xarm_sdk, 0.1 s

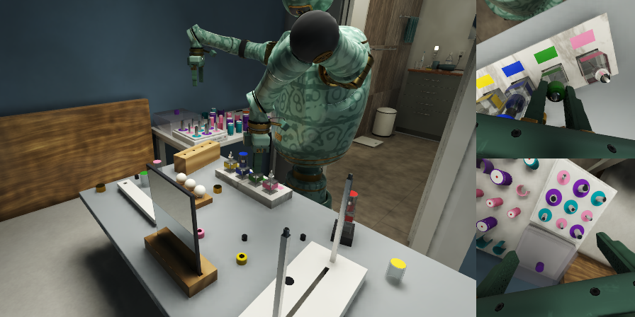R 377 -465 1056, -1 0 -100, 42 91 0, 110. L 319 194 889, 1 0 -100, 20 98 0, 24. Base. Camera 630 938 1275, -29 -87 -41, -95 31 2
right.set_servo_cartesian([376.8, -465.1, 1055.5, -180.0, -0.6, 155.1])
right.set_gripper_position(850)
left.set_servo_cartesian([318.6, 194.2, 889.1, -179.9, 0.5, 168.4])
left.set_gripper_position(184)
base.move(0.0, 0.0, 0.0)

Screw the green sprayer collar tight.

right.set_servo_cartesian([376.6, -464.9, 1055.7, -180.0, -0.6, 155.1])
left.set_servo_cartesian([318.9, 194.1, 888.7, -180.4, 0.5, 140.9])
left.set_gripper_position(0)
